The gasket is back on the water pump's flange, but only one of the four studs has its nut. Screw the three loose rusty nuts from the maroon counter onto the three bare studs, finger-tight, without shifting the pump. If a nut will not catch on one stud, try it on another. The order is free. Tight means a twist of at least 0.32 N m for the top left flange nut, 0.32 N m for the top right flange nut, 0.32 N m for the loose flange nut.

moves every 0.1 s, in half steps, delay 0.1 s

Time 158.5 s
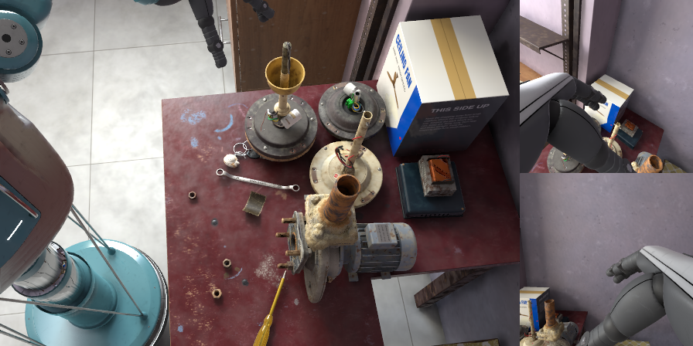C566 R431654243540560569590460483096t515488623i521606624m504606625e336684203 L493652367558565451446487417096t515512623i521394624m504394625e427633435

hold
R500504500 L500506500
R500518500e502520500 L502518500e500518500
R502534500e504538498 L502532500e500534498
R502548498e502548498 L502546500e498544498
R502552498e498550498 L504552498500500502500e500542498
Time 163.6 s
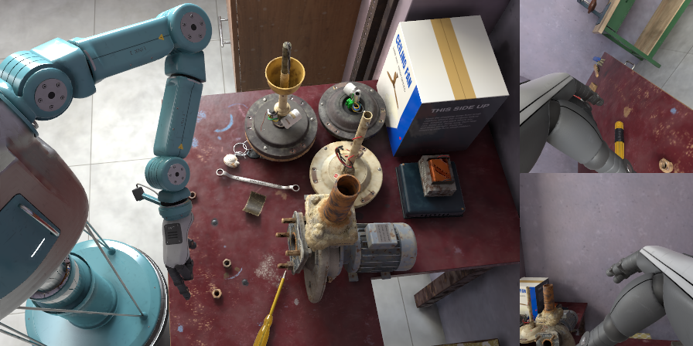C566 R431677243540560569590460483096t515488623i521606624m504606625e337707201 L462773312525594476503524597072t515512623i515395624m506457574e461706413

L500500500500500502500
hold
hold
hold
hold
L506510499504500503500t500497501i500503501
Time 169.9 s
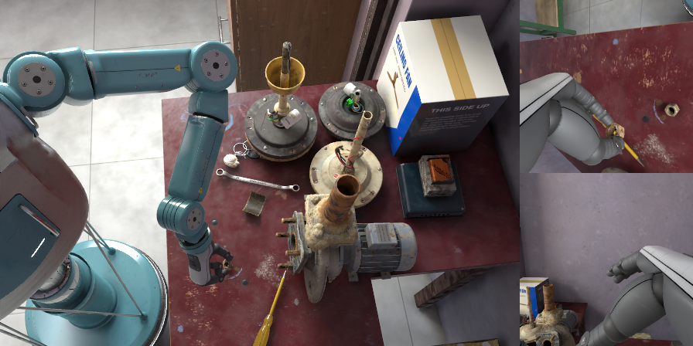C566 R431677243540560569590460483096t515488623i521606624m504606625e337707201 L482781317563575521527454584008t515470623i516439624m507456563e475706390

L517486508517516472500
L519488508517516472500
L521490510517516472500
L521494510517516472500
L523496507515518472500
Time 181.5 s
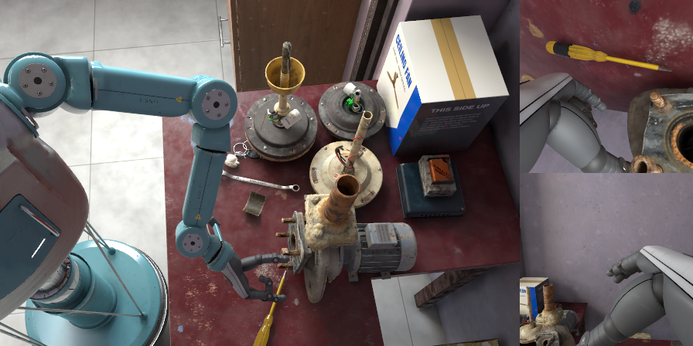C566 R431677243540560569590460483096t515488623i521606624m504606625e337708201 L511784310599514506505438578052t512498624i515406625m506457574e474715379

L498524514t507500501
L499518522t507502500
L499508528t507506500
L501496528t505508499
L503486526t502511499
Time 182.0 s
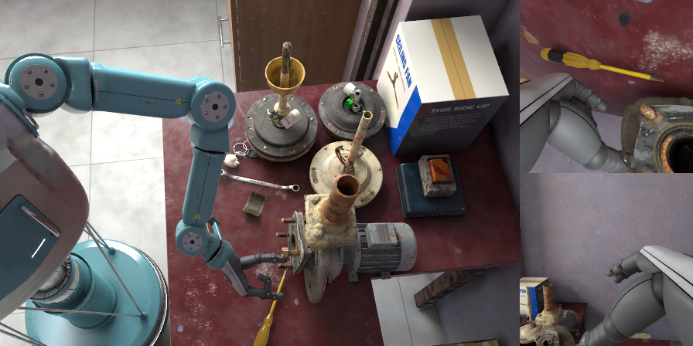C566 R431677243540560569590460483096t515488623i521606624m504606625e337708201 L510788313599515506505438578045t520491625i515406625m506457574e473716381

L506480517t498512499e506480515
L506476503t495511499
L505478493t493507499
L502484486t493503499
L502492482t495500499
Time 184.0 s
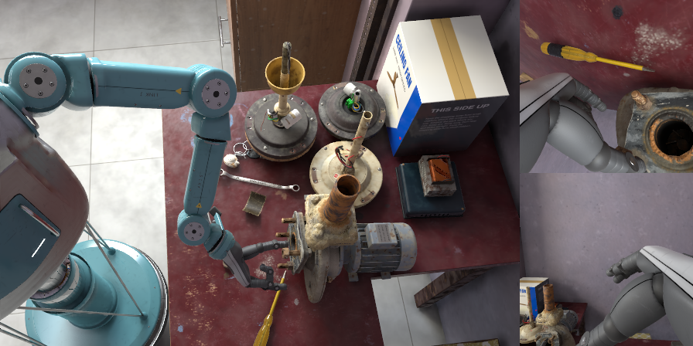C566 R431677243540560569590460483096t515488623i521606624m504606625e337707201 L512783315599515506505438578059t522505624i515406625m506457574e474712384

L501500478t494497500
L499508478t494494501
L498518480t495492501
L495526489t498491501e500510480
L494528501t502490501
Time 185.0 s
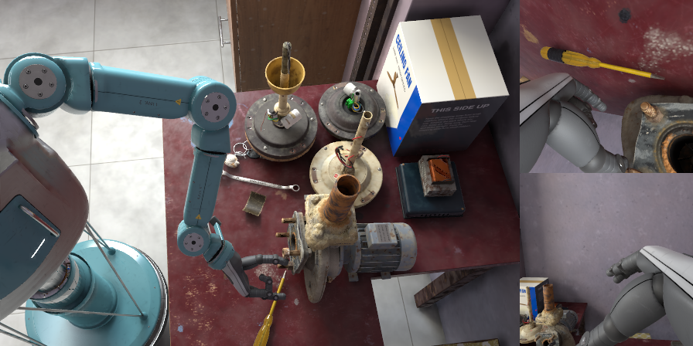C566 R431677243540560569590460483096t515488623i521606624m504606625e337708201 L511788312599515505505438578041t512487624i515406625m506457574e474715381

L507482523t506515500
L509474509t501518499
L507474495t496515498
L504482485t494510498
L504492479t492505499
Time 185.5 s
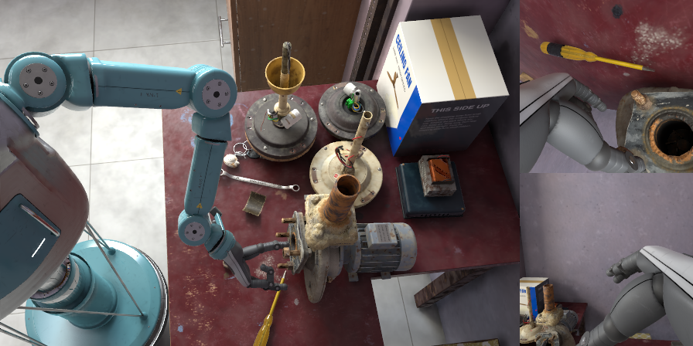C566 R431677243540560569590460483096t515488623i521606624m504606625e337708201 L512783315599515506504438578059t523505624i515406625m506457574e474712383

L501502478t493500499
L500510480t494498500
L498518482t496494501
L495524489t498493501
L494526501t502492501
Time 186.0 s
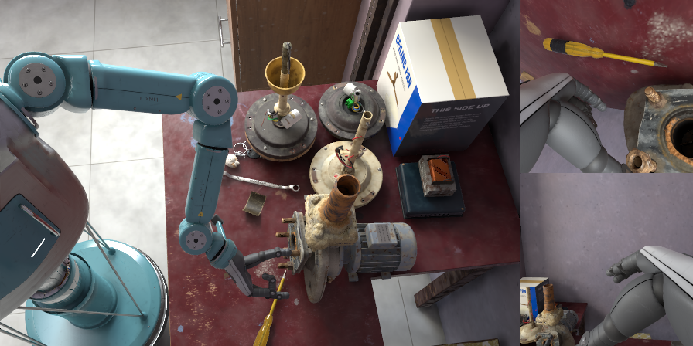C566 R431677243540560569590460483096t515488623i521606624m504606625e337708201 L512784310599514506504438578061t510508623i515406625m506457574e474715379

L495524513t505492501
L497518523t508494501
L498512530t511497502
L500502534t513502501
L504492532t513508501
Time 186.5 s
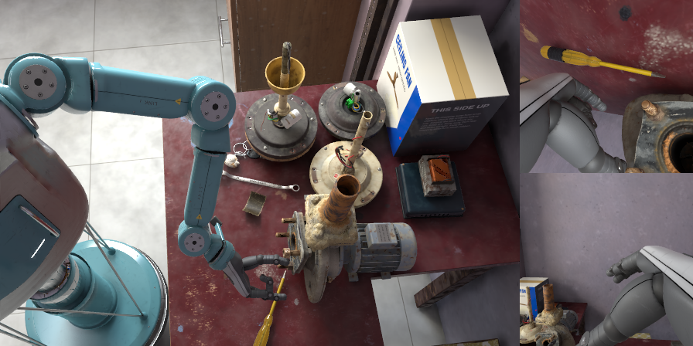C566 R431677243540560569590460483096t515488623i521606624m504606625e337708201 L511788312599515505506437578043t509489624i515406625m506457574e474715381

L509480525t510514500
L511474511t503517499e505478511
L510474497t497515498
L504482485t495511498
L502492480t494506499
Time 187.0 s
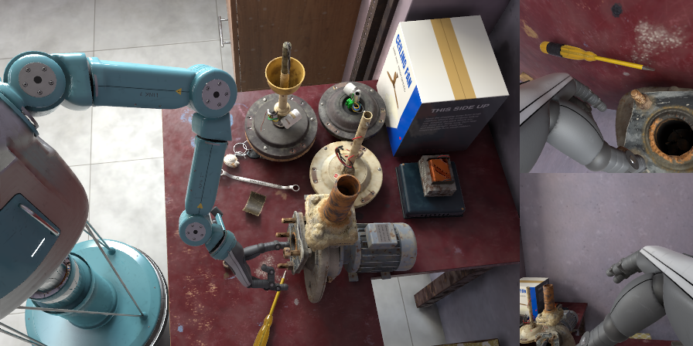C566 R431677243540560569590460483096t515488623i521606624m504606625e337707201 L512783315599515506505438578058t524504624i515406625m506457574e474712383

L501500478t494501500
L500510480t494498500
L498514482t493494501
Lt495492501
Lt500491501
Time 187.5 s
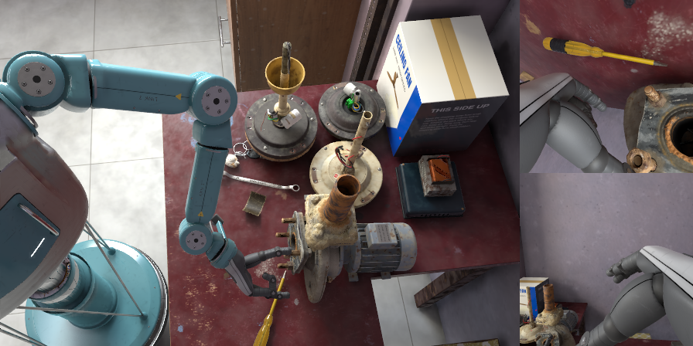C566 R431677243540560569590460483096t515488623i521606624m504606625e337707201 L513783310599514506504438578062t512508623i515406625m506457574e475713379

Lt502491501
Lt504493501
L498504500t504495501
Lt505495501
Lt505496501
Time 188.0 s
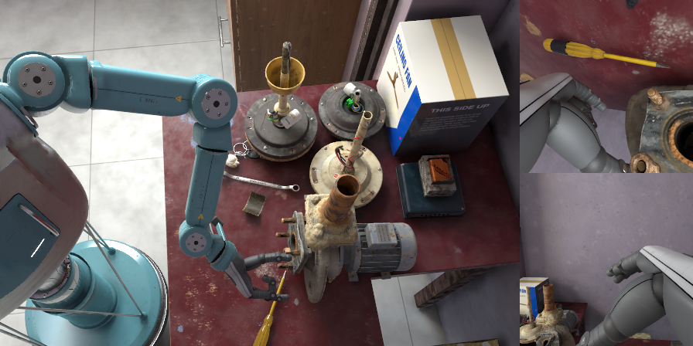C566 R431677243540560569590460483096t515488623i521606624m504606625e337707201 L513784310599515506505438578054t511500624i515406625m506457574e475714379

L498504502t506497501
L498512502t506498501
L497522504t506499501
L495524511t506500501
L496520521t507502500
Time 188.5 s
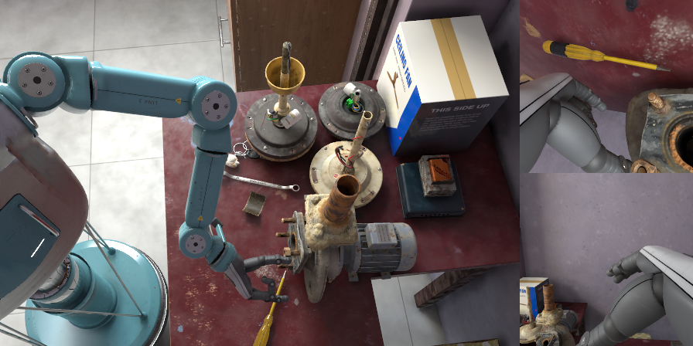C566 R431677243540560569590460483096t515488623i521606624m504606625e337707201 L512786309599515505505437578049t513495625i515406625m506457574e474715378

L499512528t507505500
L502502530t506508499
L503490526t503510499
L504480520t499511499
L505476509t495510498
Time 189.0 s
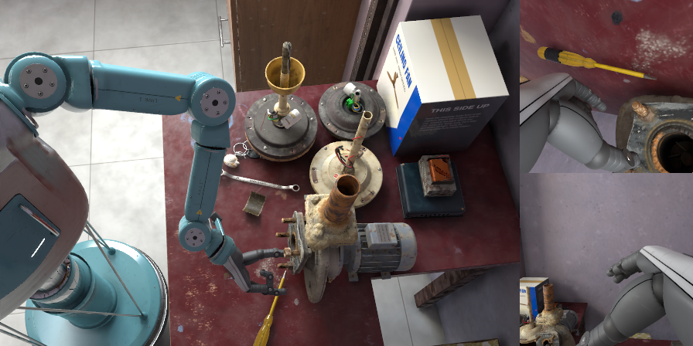C566 R431677243540560569590460483096t515488623i521606624m504606625e337707201 L512787315599515506505438578050t523496625i515406625m506457574e473714383

L506476499t493508498
L505482487t492505499
L502490482t494501500
L501498478t497497501
L501506478t498494501
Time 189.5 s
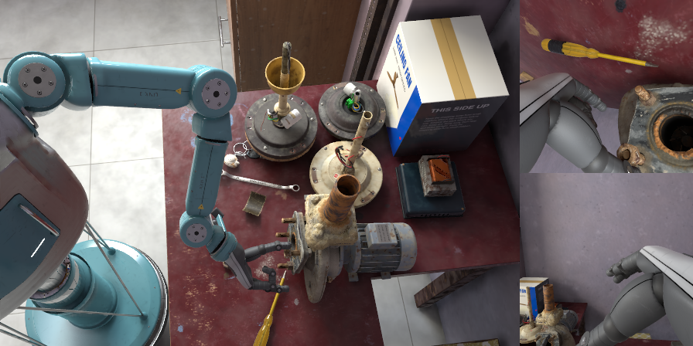C566 R431677243540560569590460483096t515488623i521606624m504606625e337707201 L513782313599515506505438578061t515507623i515406625m506457574e474713382

L500514482t500493501
L497522488t501492501e502510480
L496526497t503491501
L495526507t506492501
L494520521t508495501
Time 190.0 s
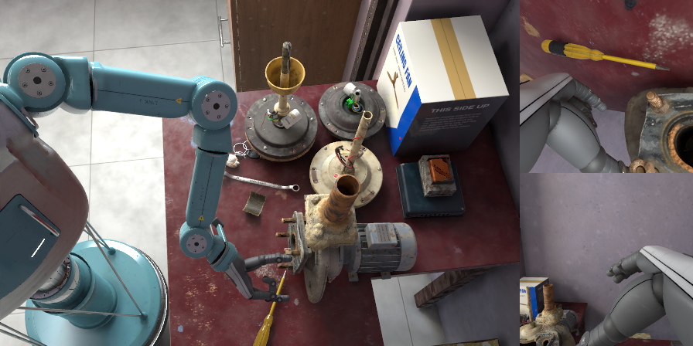C566 R431677243540560569590460483096t515488623i521606624m504606625e337708201 L513786309599514506505438578053t509499624i515406625m506457574e474715378

L497512529t508499501
L502502530t509504501
L503492528t507509500
L507482523t504512499
L508476513t499514499
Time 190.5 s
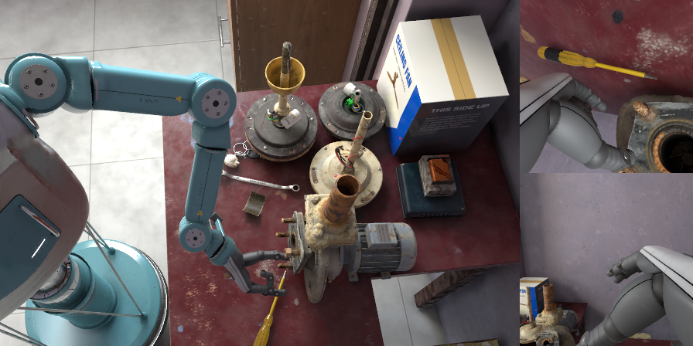C566 R431677243540560569590460483096t515488623i521606624m504606625e338708201 L512787315599515506505438578044t522491625i515406625m506457574e474714383

L506476499t495513498
L503480488t493509499
L504488481t492505499
L501496478t493500500
L499506478t495498500
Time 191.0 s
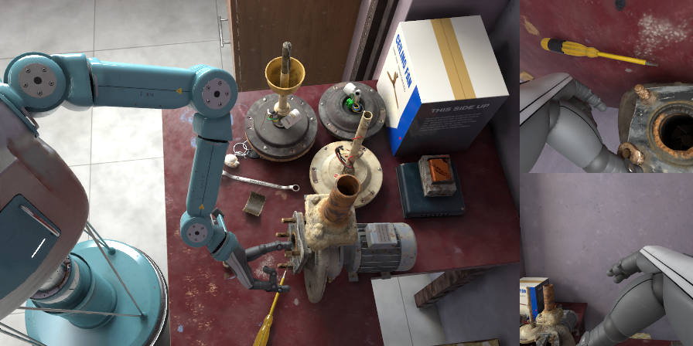C566 R431677243540560569590460483096t515488623i521606624m504606625e337708201 L513782313599515506505438578061t517507623i515406625m506457574e475712382

L498514480t496496500
L497522488t498494500
L496526497t501493501
L495526509t504493501
L496522519t507495501
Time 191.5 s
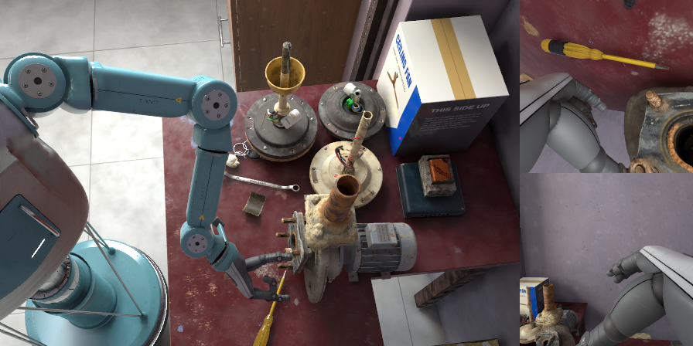C566 R431677243540560569590460483096t515488623i521606624m504606625e337708201 L513786310599514506505438578056t507503623i515406625m506457574e474715379

L497514527t510497501
L500506532t512501501
L502496532t513507501
L508484529t511512501e504480520
L510476517t506517500
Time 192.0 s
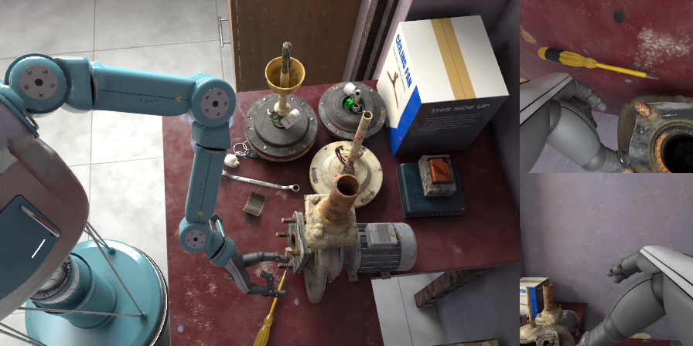C566 R431677243540560569590460483096t515488623i521606624m504606625e337707201 L512788315599515506505437578041t519487625i515406625m506457574e474714382

L510472503t499517499
L507478489t495512498
L504486481t493507498
L501500478t493500499
L499506478t494496500
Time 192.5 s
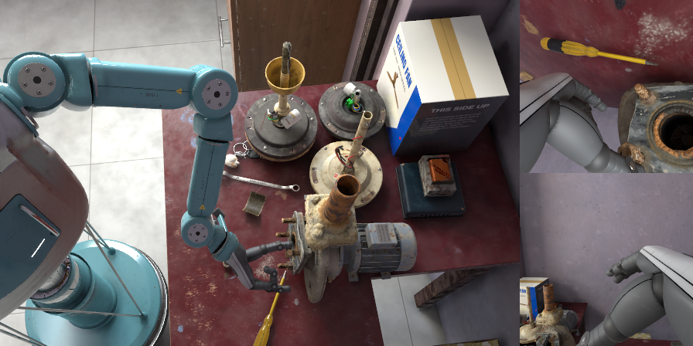C566 R431677243540560569590460483096t515488623i521606624m504606625e337707201 L514782313599515506505438578062t520508623i515406625m506457574e475712382

L498514480t494492501
L496524486t497491501
L494528497t500492501
L495526509t504493501
L496520519t506495501
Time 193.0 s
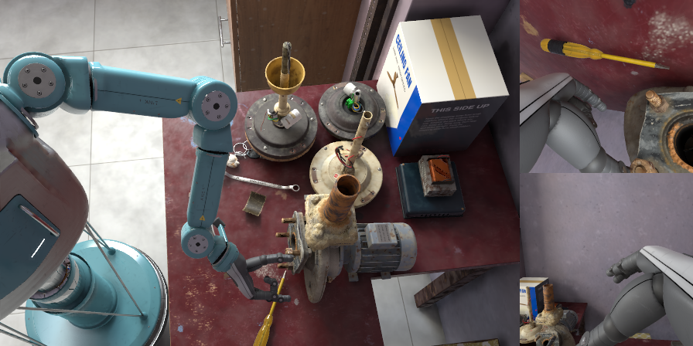C566 R431677243540560569590460483096t515488623i521606624m504606625e337707201 L513786310599514506505438578054t508500623i515406625m506457574e474715378

L497514527t509498501
L500504532t510503501
L502494532t510508501
L507484525t507513500
L508476515t502516499
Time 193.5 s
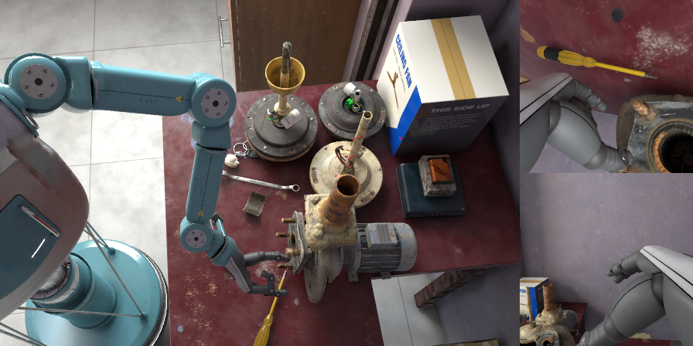C566 R431677243540560569590460483096t515488623i521606624m504606625e337707201 L512787315599515506505438578043t521489625i515406625m506457574e474714383

L508474499t496514498
L505478487t494511498
L504488479t493506499
L501496478t492501500
L500508480t494498500
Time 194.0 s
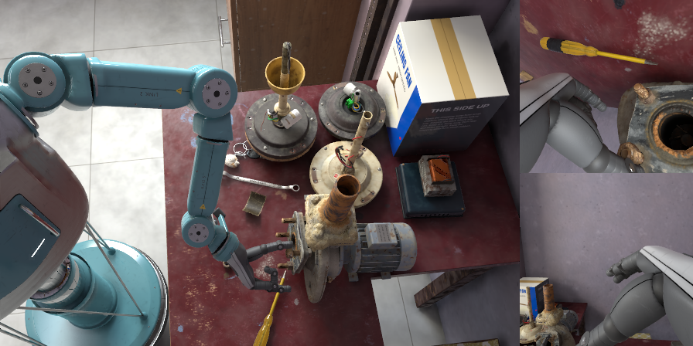C566 R431677243540560569590460483096t515488623i521606624m504606625e337707201 L514782313599515506505438578061t518508623i515406625m506457574e475712382

L498514482t496496500
L497512488t498493501
L497508494t501492501
Lt503493501
Lt504493501
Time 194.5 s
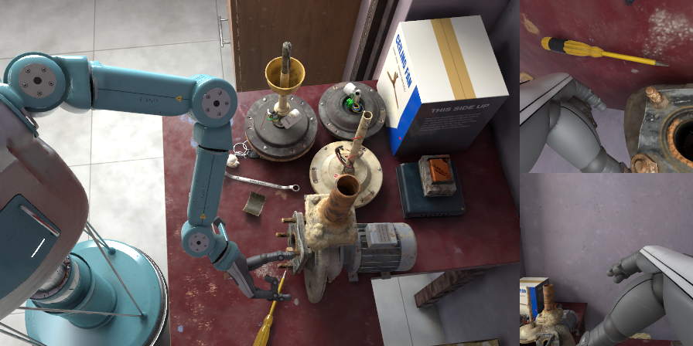C566 R431677243540560569590460483096t515488623i521606624m504606625e337707201 L514784310599515506505438578058t511504623i515406625m506457574e475714379

Lt504494501
Lt505495501
Lt505496501
Lt506497501
L498510504t506497501
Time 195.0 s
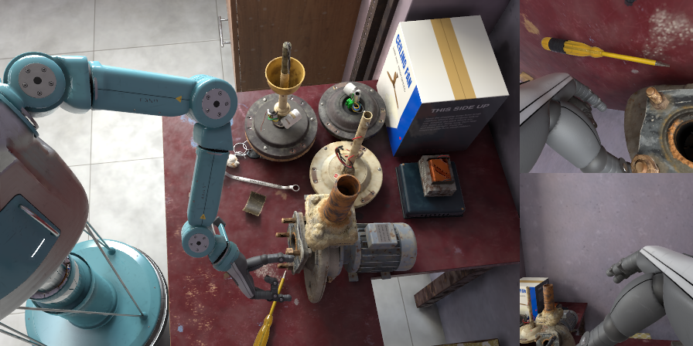C566 R431677243540560569590460483096t515488623i521606624m504606625e337707201 L514784310599515506505438578053t512499624i515406625m506457574e475714379

L497518504t506498501
L497524508t506499501e497506494
L496524519t507501500
L499514526t507504500
L500504530t506507499
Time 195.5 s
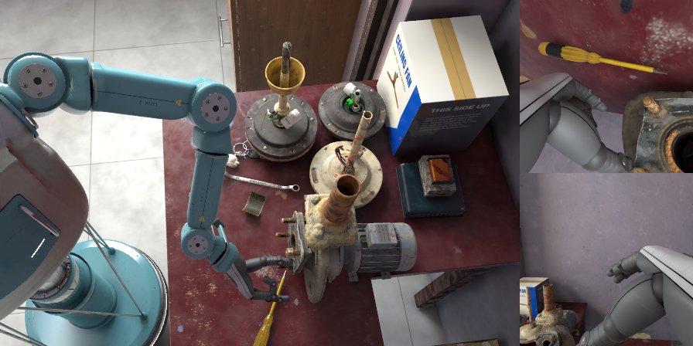C566 R431677243540560569590460483096t515488623i521606624m504606625e337707201 L513788311599515505505438578046t516493625i515406625m506457574e474715379

L501494528t504509499
L505484524t500512499
L506478513t497512499
L506476501t494510499
L503480492t493506499
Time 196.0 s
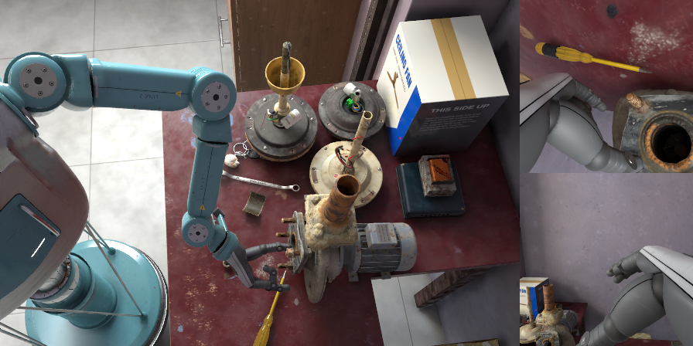C566 R431677243540560569590460483096t515488623i521606624m504606625e337707201 L513785316599515506505438578056t523502625i515406625m506457574e474712384

L502486484t493502499
L502496480t496497500
L501504478t497494501
L500512480t499492501
L498520486t501492501
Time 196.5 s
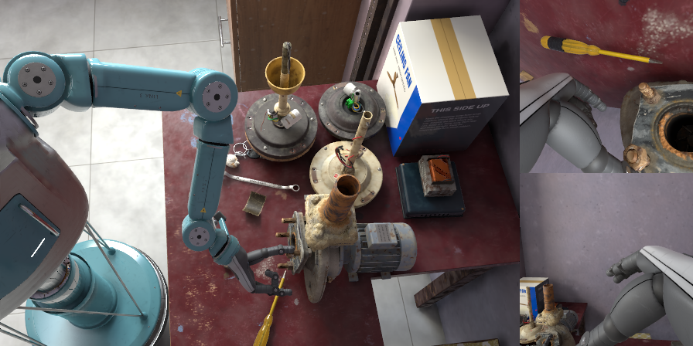C566 R431677243540560569590460483096t515488623i521606624m504606625e337707201 L514783311599514506504438578059t513506623i515406625m506457574e475713380

L495524495t503491501
L495526505t505492501
L496522515t507494501
L497516527t508499501
L502506530t508503501
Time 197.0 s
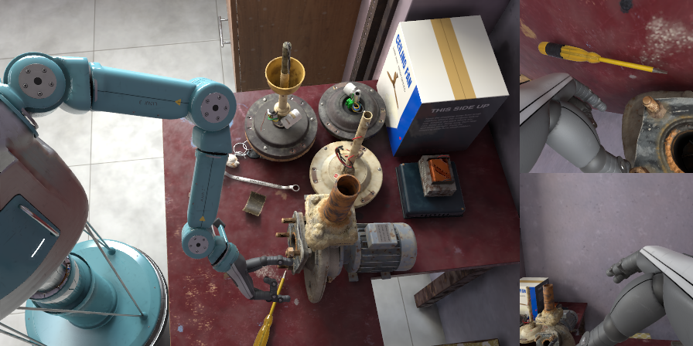C566 R431677243540560569590460483096t515488623i521606624m504606625e337707201 L513788311599515505505438578046t511492624i515406625m506457574e474716379

L504494530t507507500
L507484523t504510500
L508476515t500513499e506480515
L506474503t496513499e509480507
L505478491t494511498
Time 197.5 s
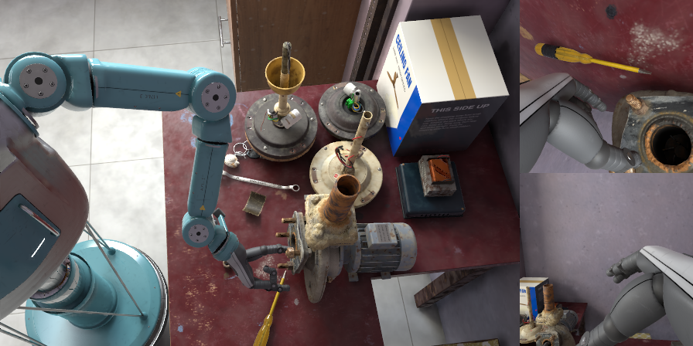C566 R431677243540560569590460483096t515488623i521606624m504606625e337707201 L514785316599515506504438578051t523498625i515406625m506457574e474712384

L504486481t492506499
L501492476t492501499
L499504478t494499500
L498512480t496496500
L498520486t499495501
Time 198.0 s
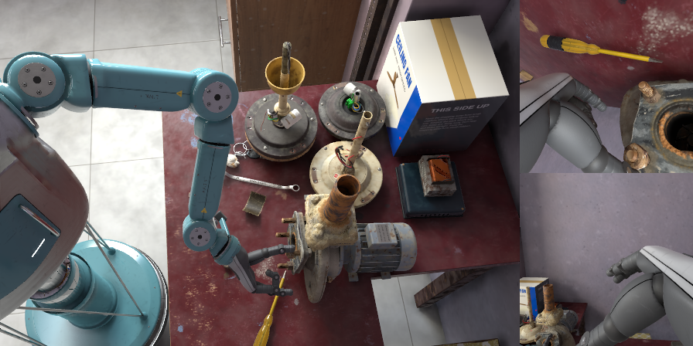C566 R431677243540560569590460483096t515488623i521606624m504606625e337708201 L514783311599515506505438578061t512507623i515406625m506457574e475713380

L497524494t502494501
L495524507t504493501
L496522517t507493501
L497516525t510495501
L500508530t513499501
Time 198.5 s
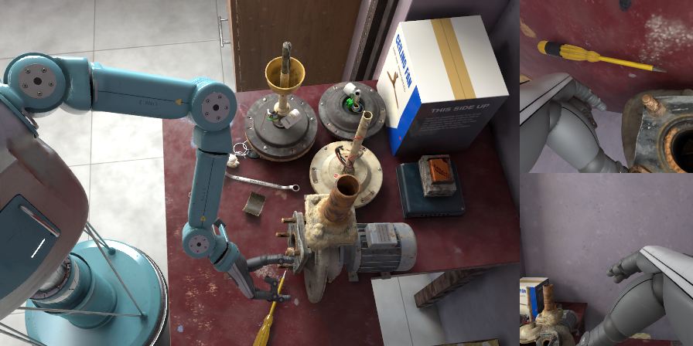C566 R431677243540560569590460483096t515488623i521606624m504606625e337708201 L514787311599515505505437578049t506496623i515406625m506457574e474715379

L502498532t514505501
L506486530t511511501
L511478521t506515500
L509474505t499515499
L505478491t496511498
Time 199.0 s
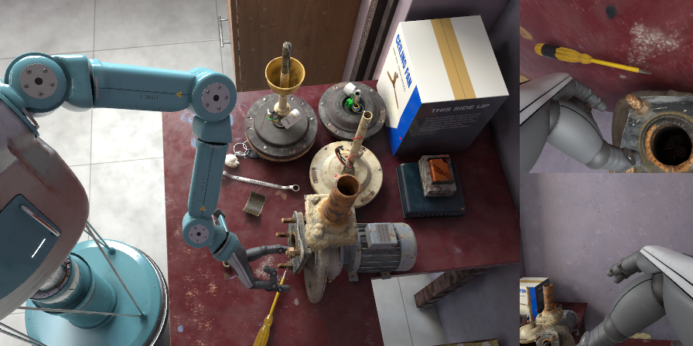C566 R431677243540560569590460483096t515488623i521606624m504606625e337707201 L514785316599515506505438578052t525498625i515406625m506457574e474713384

L504482483t494507499
L504492479t493502499
L501504478t493499500
L499512478t494495500
L496520482t495493501
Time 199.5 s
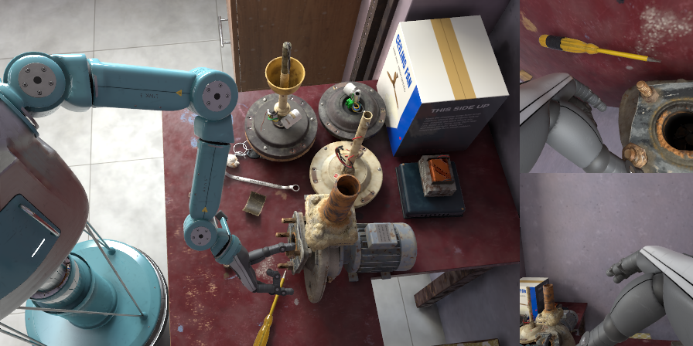C566 R431677243540560569590460483096t515488623i521606624m504606625e337708201 L515783312599514506504438578063t516509623i515406625m506457574e475713380

L495526493t499492501
L495528505t502492501
L494524517t505493501
L497518525t508495501e499498506
L500508532t511499501e500492516
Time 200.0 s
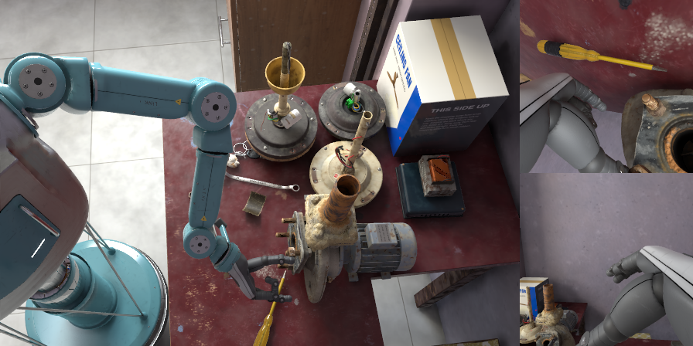C566 R431677243540560569590460483096t515488623i521606624m504606625e337707201 L514788311599515505505437578049t506495623i515406625m506457574e474715379

L502496532t512505501
L506488530t511511501
L511478521t507516500
L511474507t501518499
L507474493t496514498
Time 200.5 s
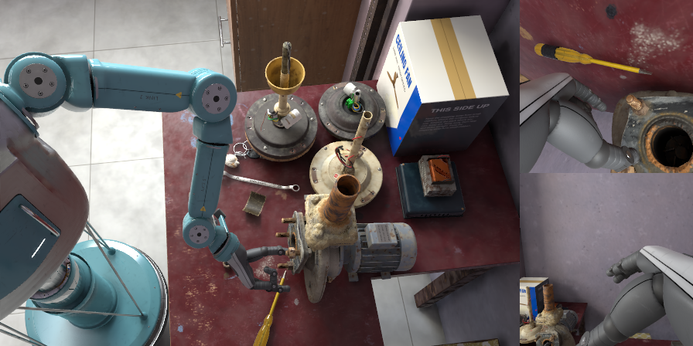C566 R431677243540560569590460483096t515488623i521606624m504606625e337707201 L514786316599515506505438578050t525496625i515406625m506457574e474712383

L504484483t494509498
L501494478t493504499
L499504478t493500500
L500512480t494497500
L498514486t494494501
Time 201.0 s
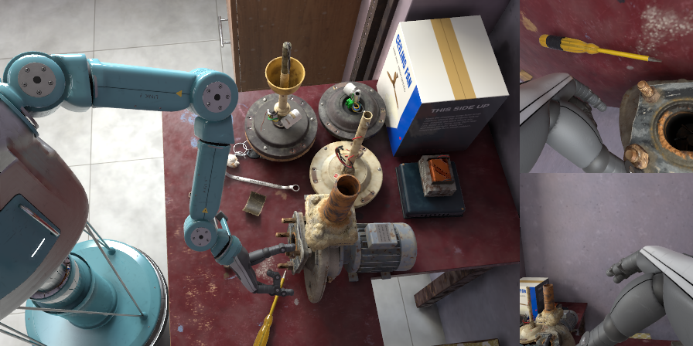C566 R431677243540560569590460483096t515488623i521606624m504606625e337707201 L515783312599514506504438578063t517510623i515406625m506457574e475713380

L497510492t498492501
Lt501492501
Lt503491501
Lt504493501
Lt505494501
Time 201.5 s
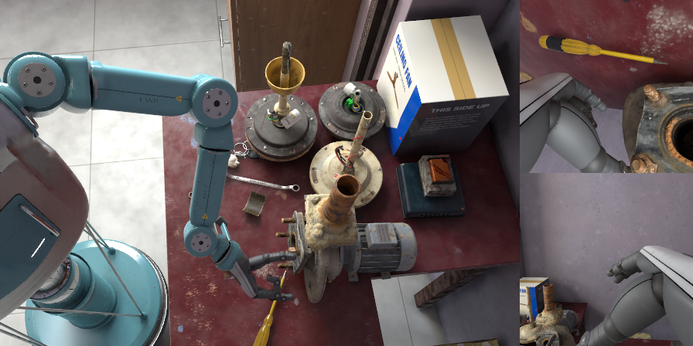C566 R431677243540560569590460483096t515488623i521606624m504606625e337707201 L515784310599514506505438578055t511501624i515406625m506457574e475713379

hold
Lt505496501
L498506502t506497501
L498514502t506498501
L497522504t506499501
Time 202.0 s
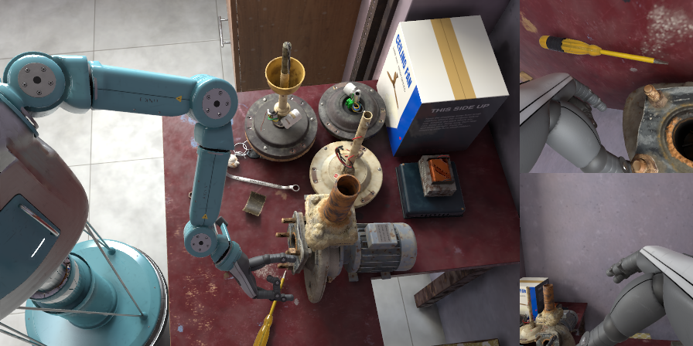C566 R431677243540560569590460483096t515488623i521606624m504606625e337707201 L515784310599514506505438578051t513498624i515406625m506457574e475714379

L495524513t506500501
L497520523t506503500
L499510528t506506500
L502500530t505508499
L503490528t503511499
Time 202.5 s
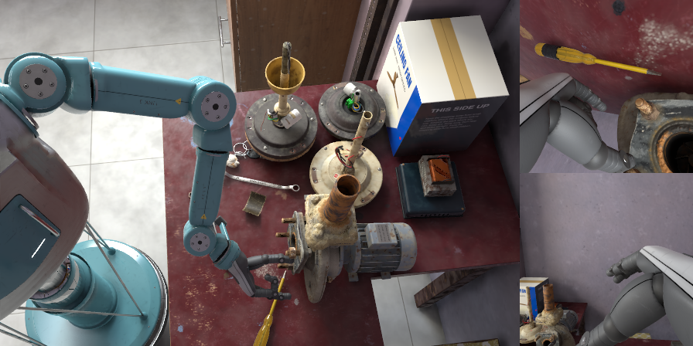C566 R431677243540560569590460483096t515488623i521606624m504606625e337707201 L514788313599515506505438578045t519491626i515406625m506457574e474715381

L505482522t499513498
L505476507t496512498
L506476497t494509498
L503482488t494504499
L502490484t495501500
